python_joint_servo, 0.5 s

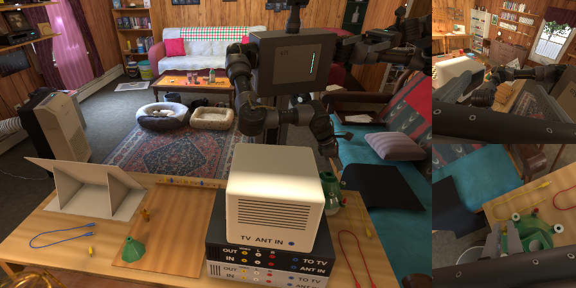R joints 70 10 -87 102 -62 -34 -72, 487 75 938, 28 45 -85, 85 -52 0, 12. L joints 78 54 -35 138 -41 15 -65, 382 99 1391, 12 -98 -14, -99 -12 0, 110. Torso joints 816. Camera 1217 -547 1600, -83 13 -54, 17 98 -3
right.servo_j([1.213, 0.167, -1.510, 1.773, -1.080, -0.602, -1.249])
right.gripper.move(0.012)
left.servo_j([1.363, 0.950, -0.608, 2.408, -0.707, 0.254, -1.132])
left.gripper.move(0.110)
torso.move(0.816)

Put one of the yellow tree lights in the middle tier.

right.servo_j([1.185, 0.159, -1.523, 1.730, -1.027, -0.612, -1.316])
right.gripper.move(0.008)
left.servo_j([1.361, 0.951, -0.607, 2.408, -0.706, 0.255, -1.133])
